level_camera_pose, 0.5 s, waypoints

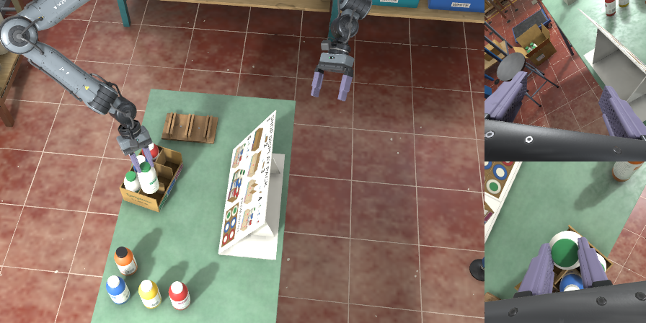R -341 1625 1027, 21 90 -38, -87 0 -50, 33. L 239 1434 1155, -23 55 -80, -69 48 54, 94. Base. Camera 1857, -1 84 54, 100 2 0
R415906507521590462413500450033 L560859539477555420431548554094 B500500500

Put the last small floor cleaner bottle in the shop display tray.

R415927507522590462413500451024 L560858539476556420431548554094
